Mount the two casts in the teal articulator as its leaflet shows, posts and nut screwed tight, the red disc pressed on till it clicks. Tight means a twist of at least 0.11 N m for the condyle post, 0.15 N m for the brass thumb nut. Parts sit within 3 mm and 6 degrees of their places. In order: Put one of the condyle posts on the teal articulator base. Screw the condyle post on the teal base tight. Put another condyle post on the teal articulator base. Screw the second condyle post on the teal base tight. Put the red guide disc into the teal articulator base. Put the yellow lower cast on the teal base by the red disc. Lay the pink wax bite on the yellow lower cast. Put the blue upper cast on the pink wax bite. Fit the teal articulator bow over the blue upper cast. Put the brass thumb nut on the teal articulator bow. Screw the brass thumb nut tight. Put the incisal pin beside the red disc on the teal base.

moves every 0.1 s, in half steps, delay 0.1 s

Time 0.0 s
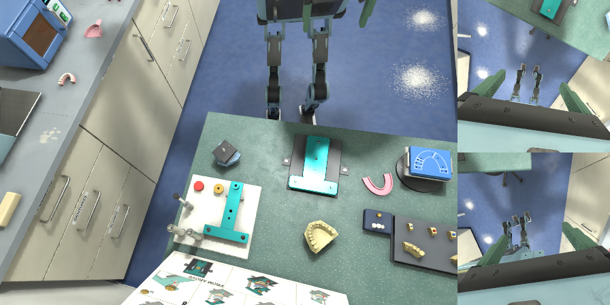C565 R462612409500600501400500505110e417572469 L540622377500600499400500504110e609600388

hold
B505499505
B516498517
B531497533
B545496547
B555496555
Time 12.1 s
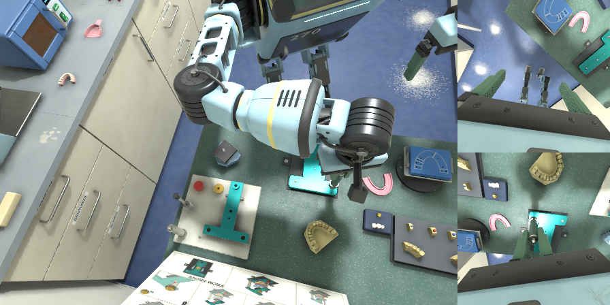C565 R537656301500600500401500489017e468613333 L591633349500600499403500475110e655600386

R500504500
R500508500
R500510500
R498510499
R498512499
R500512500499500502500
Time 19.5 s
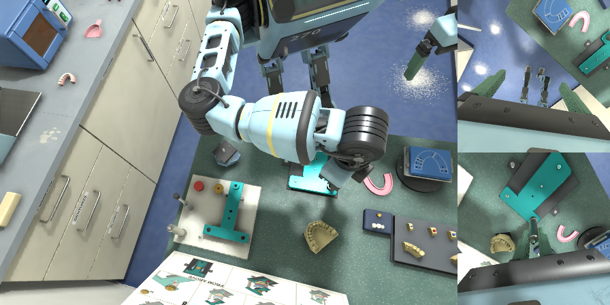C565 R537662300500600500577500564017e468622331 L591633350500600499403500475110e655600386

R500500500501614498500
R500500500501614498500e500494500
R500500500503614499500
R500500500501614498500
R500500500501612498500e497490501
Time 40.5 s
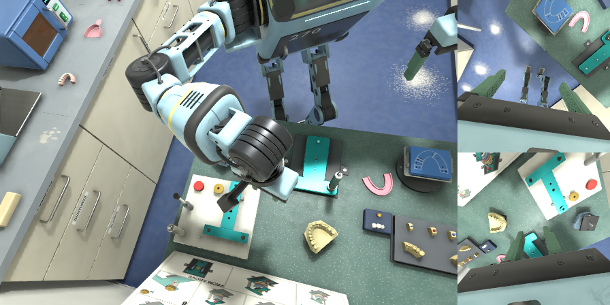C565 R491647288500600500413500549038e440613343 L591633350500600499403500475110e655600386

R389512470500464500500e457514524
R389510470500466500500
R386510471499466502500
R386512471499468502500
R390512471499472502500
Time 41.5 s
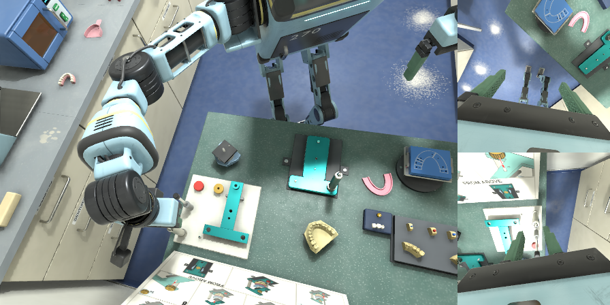C565 R441652276500600500400500505038e429617349 L591633349500600499403500475110e655599386

hold
hold
hold
R502512497
R503526495502498501500
R502544497
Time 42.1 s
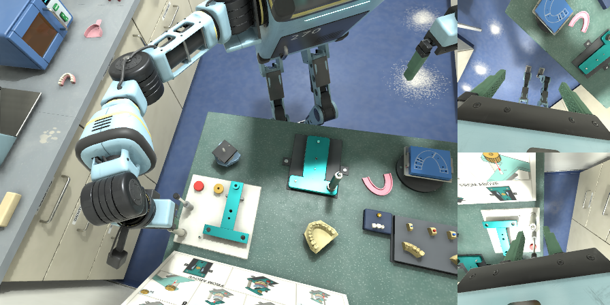C565 R440653275500600500400500505038e429617349 L591633350500600499403500475110e655600386

R501552498499500502500
R500546500
R503532499
R500518500
R500506500
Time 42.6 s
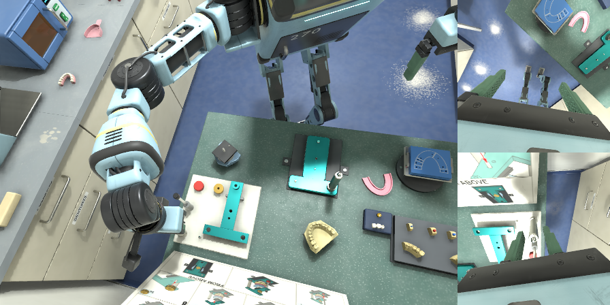C565 R440664275499600500400499505038e428622349 L591633350500600499403500475110e655600386

hold
R500500500500500500473
hold
hold
hold
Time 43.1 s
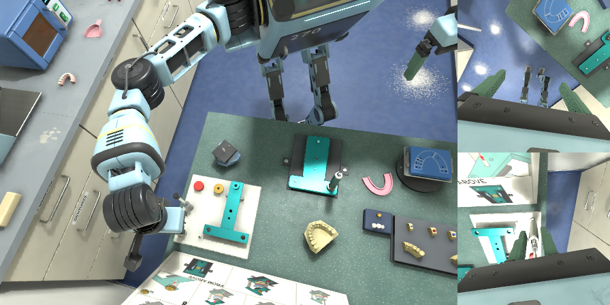C565 R440665275499600500400499505021e427622350 L591633349500600499403500475110e655600386

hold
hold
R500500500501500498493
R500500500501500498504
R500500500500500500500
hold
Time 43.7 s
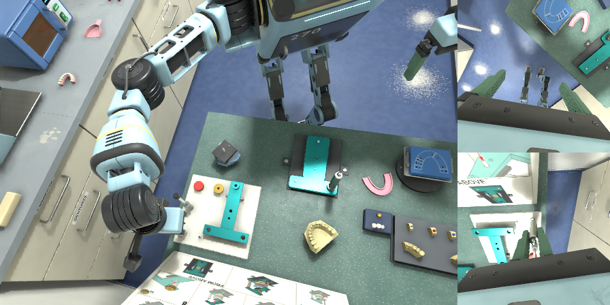C565 R440665274499600500400499505017e428622350 L591633349500600499403500475110e655600386

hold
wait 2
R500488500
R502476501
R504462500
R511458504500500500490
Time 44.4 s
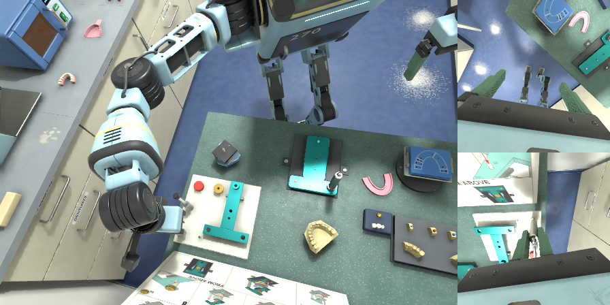C565 R440662275499600500400499505018e428622349 L591633349500600499403500475110e655600386

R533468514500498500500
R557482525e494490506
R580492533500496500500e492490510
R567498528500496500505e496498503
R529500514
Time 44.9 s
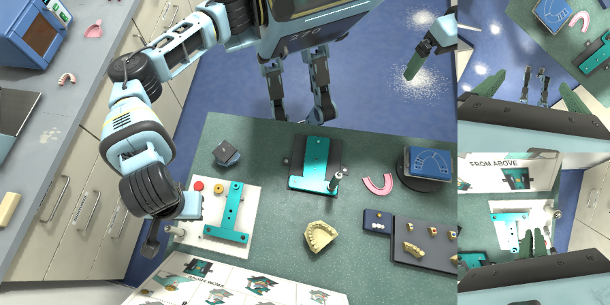C565 R454656280499600499400499502006e428618350 L591634350500600499403500475110e655600386

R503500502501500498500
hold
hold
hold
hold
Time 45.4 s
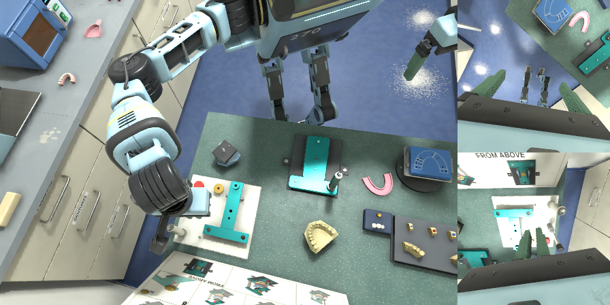C565 R456656281499600500400499502011e427619350 L591633349500600499403500475110e655599386

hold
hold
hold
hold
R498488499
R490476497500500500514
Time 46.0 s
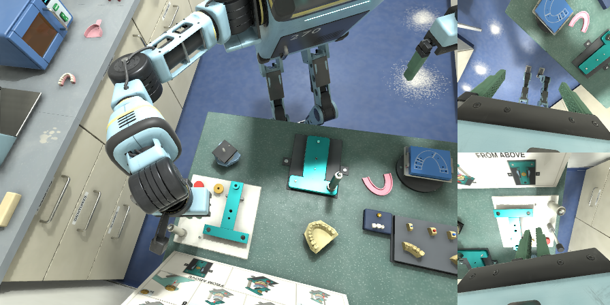C565 R456656281499600500400499502011e428619350 L591633349500600499403500475110e655599386

R468472487500502500500
R445480479500504500526
R440504476502504501500
R446530477
R463550484
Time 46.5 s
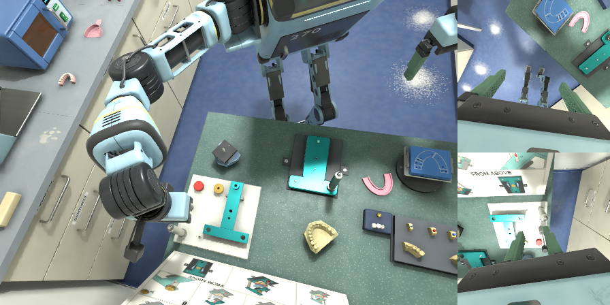C565 R445652276499600501400499504038e430618349 L591633350500600499403500475110e655599386

R479558493
R490550497
R497536498
hold
R500504500
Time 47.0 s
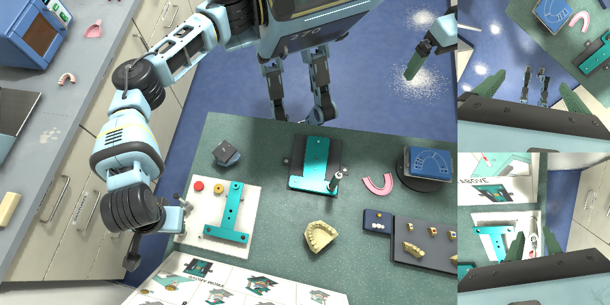C565 R440665275499600501400499504038e428623349 L591633349500600499403500475110e655599386

R500500500
R500502500501502498473
hold
R500500500500500500500
hold
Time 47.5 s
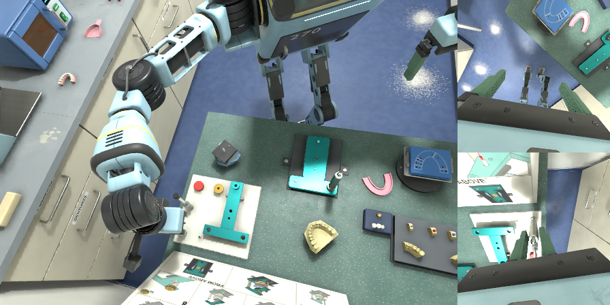C565 R440665275500600501400500505018e428623349 L591633349500600499403500475110e655599386

hold
R500500500500500500493
R500500500500500500504
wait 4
R500488500e502488501 Le500500500
R500474500
R503462502
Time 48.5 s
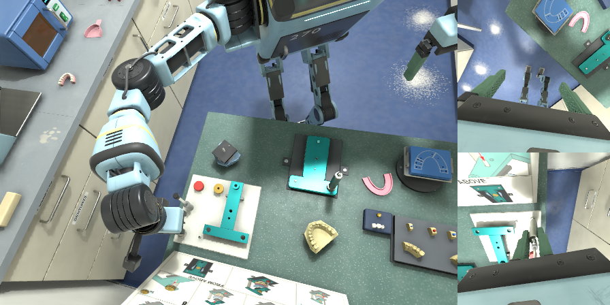C565 R440663275499600501400499505017e428622349 L591633349500600499403500475110e655599386

R511458504
R533466514500498500500
R558482523
R582494534500496500500
R598498541500494500500e495498504
